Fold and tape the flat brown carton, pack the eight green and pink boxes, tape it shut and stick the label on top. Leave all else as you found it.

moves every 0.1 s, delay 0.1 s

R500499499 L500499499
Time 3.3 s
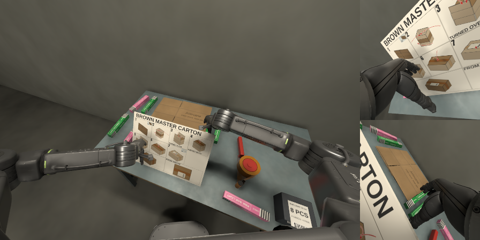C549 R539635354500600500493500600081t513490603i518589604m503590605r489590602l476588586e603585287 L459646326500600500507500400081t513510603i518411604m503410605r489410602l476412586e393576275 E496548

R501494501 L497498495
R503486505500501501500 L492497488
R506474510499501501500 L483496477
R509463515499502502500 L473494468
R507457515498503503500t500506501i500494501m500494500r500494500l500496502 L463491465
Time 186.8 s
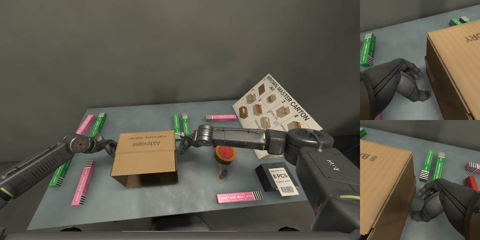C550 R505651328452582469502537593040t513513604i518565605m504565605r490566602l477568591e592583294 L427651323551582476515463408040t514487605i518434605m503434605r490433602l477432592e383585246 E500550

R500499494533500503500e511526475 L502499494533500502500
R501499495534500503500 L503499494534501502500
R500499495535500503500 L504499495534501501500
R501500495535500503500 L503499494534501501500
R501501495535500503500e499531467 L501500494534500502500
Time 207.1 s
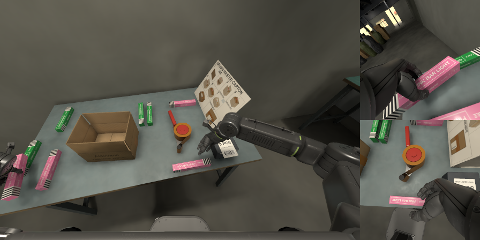C550 R526638321448568449512565575040t513513605i518565605m504565605r490566602l477568591e609582281 L320650298490597522593502536028t512483604i518442605m503442605r489444602l477425592e378573236 E500550

hold
hold
hold
hold
L497498506500503501500t500486498i500506499
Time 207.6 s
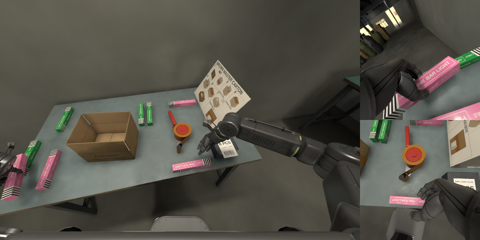C550 R526638321447568449512565575040t513513605i518565605m504565605r490566602l477568591e608582281 L320649298490597522593502536028t512483604i518442605m503442605r489444602l477425592e378573236 E500550

L494496514499507502500
L490493525499512504500
L487490534499516506500
L486486544500521507500
L487481551500525508500
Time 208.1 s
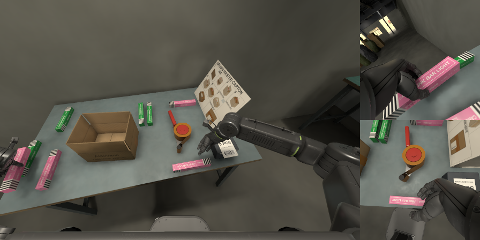C550 R526638321447568449512565575040t513513605i518565605m504565605r490566602l477568591e609582281 L316647307489597522597507521028t512483605i518441605m503442605r489444602l477425592e379578240 E500550

L493476555501527509500
L499472555501529509500
L508467553502529508500
L516464549503529507500
L526462543503528505500
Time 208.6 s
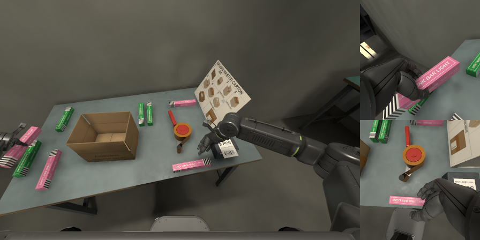C550 R526638321447568449512565575040t513513605i518565605m504565605r490566602l477568591e609582281 L314637331488595528596518480028t512483605i518441605m503442605r489444602l477425592e383581252 E500550

L534461538502527503500
L541462531501526501500
L547464526501525499500
L552466519500524498500e490477489
L555469514499524497500
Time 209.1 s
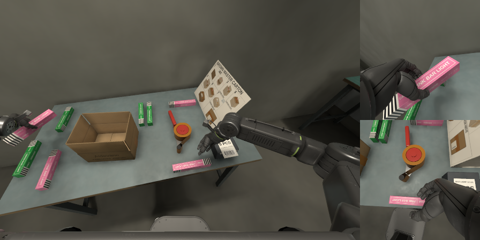C550 R526638321447568449512565575040t513513605i518565605m504565605r490566602l477568591e609582281 L330621347497594533581521445028t512483605i518441605m503442605r489444602l477425592e380575251 E500550

L558472509497523496500
L560475506496522495500t501486497
L562479502494522495500
L564482499493522494500
L565486496492523494500
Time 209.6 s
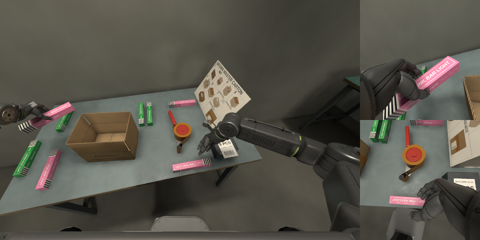C550 R526638321447568449512565575040t513513605i518565605m504565605r490566602l477568591e608582281 L356611351512596526559514421028t513483605i518441605m503442605r489444602l477425592e377566247 E500550

L565489493491522494500
L565493491489523494500
L565496489488523494500
L565500487487523495500
L563504486486523495500
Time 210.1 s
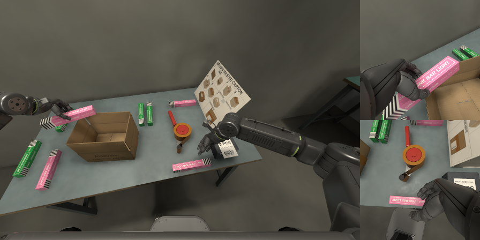C550 R526638321447568449512565575040t513513605i518565605m504565605r490566602l477568591e608582281 L384607348525597504530497405028t513483605i518441605m503442605r489444602l477425592e376564247 E500550

L557506486487521496500
L550507486488519497500
L539507488490515498500
L529506490492511499500
L518504493495507499500
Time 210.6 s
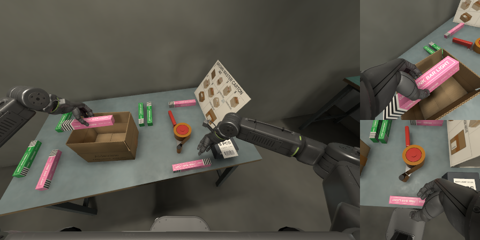C550 R526638321447568449512565575040t513513605i518565605m504565605r490566602l477568591e608582281 L405610342527594480502479402028t513483605i518441605m503442605r489444602l477425592e379571253 E500550

hold
hold
hold
hold
L500508498499502500500
L500519497497503499500
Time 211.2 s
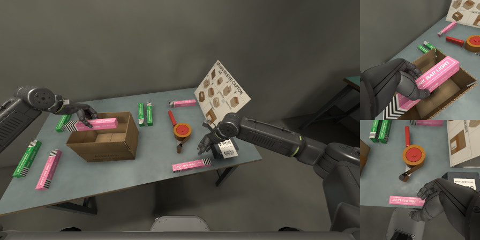C550 R526638321447568449512565575040t513513605i518565605m504565605r490566602l477568591e608582281 L408612341527593476498475403028t513483605i518441605m503442605r489444602l477425592e380572255 E500550

L500535495495503499500
L500547493494502500500
L501556491493501500500
L501559491494500500500
L501561492495500500500
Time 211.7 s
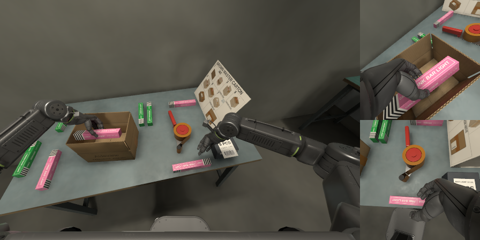C550 R526638321447568449512565575040t513513605i518565605m504565605r490566602l477568591e608582281 L408630338527591467494467406028t513483605i518441605m503442605r489444602l477425592e383578256 E500550

L501560495
L501555497
L501547498t499486497i499507498m500502500r501504499
L501538498
L501531499
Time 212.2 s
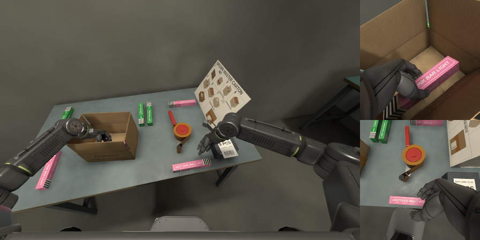C550 R526638321447568449512565575040t513513605i518565605m504565605r490566602l477568591e608582281 L408654337527589464494464407029t513483605i517441605m503442605r490444602l477425592e389589258 E500550

L501526499e508509506
L500522499t499490498i500505499r500503499
L501514499t500497500i500502500m500501500r500501500
Lt500501500i500499500m500499500r500499500
Lt500501500i500499500m500498500l500499499
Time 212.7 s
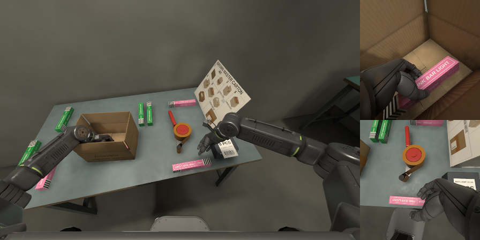C550 R526637321447568449512565575040t513513605i518565605m504565605r490566602l477568591e608582281 L408664337527589464494464407030t513484605i517441605m503442605r490444603l477425592e392593260 E500550

Lt500501500i500498500m500498500r500498500l500498499
L500499499t500502500i500498500m500497500r500497500l500497499
Lt500505500i500495500m500493500r500493500l500494498
Lt500503500m500494500r500491500
Ll500498499
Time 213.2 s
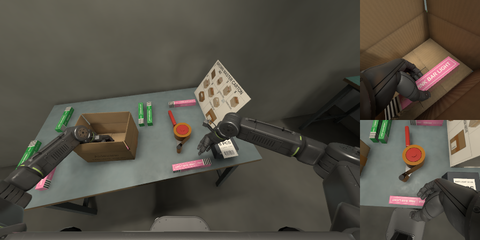C550 R526637321447568449512565575040t513513605i518565605m504565605r490566602l477568591e608582281 L408665337527589464494464407040t513488605i517436605m503436606r490438603l477422591e392593260 E500550

Lr500497499l500501500
Ll500502501
Ll500503501
Ll500504501
Ll500504501
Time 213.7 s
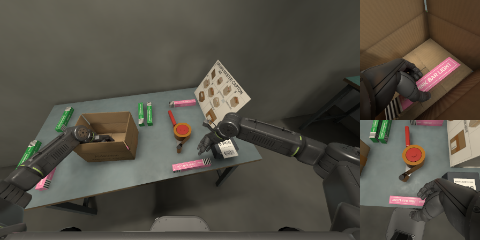C550 R526637321447568449512565575040t513513605i518565605m504565605r490566602l477568591e608582281 L408665337527589464494464407042t513489605i517434605m503434606r490433602l477425591e392593260 E500550

Ll500504500
Ll500504500
L501498499t500503500i500496500m500497500r500496500l500499500
L501490499t500507500i500492500m500493500r500493500l500497500
L501480500
L500467501t500503500
L500458504
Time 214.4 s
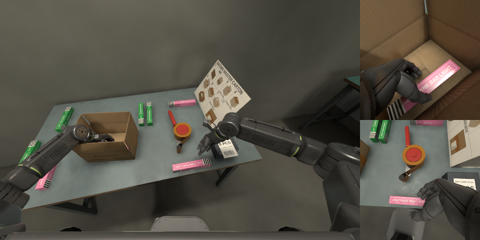C550 R526638321447568449512565575040t513513605i518565605m504565605r490566602l477568591e608582281 L408662337527589464494464407054t513494605i517428605m503428606r490427602l477426592e391592259 E500550

L499449507
L500443510
L500439510502500500500
L500437507504500500500
L500432499507500500500
